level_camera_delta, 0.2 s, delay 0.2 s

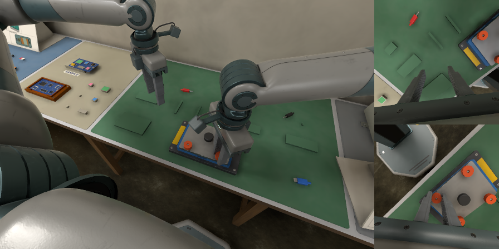R 95 459 240, 0 100 0, -29 0 96, 25. L -107 409 445, 0 100 0, 56 0 -83, 60. Base. Camera 512, 0 79 61, 100 0 0

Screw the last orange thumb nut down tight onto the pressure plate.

R503500500500616500489 L500500500 B500500500
